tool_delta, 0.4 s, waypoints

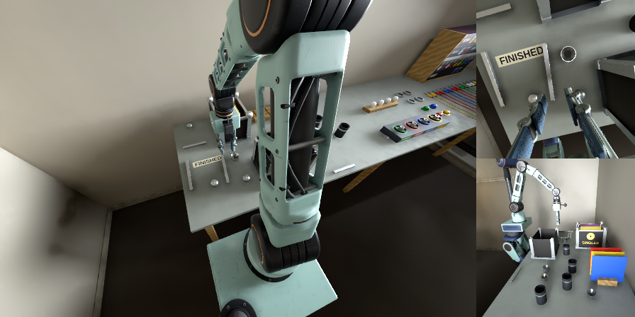R -47 516 461, 0 100 0, 94 0 35, 36. Base. Head -20 52. Camera 698, 0 79 62, 100 0 0

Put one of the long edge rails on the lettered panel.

R514482623500501515500 B500500500 E500500
